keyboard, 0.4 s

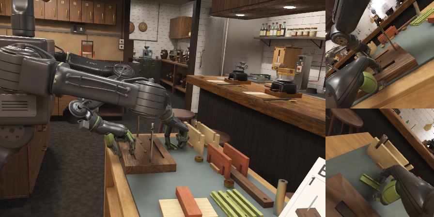R 77 394 1068, 1 100 0, 87 -1 49, 36, tips 15 22 124, 24 72 125, 6 73 125, -10 40 66, -21 39 60. L -113 383 928, 33 94 9, -90 34 -27, 24, tips 15 -32 123, 23 -71 126, 6 -72 125, -10 -43 56, -22 -42 51. Base. Camera 422, 2 22 98, 100 -7 0

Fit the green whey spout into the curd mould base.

R> x13 thumb 0 7 0 index 0 -8 0 middle 0 -6 0 L> x15
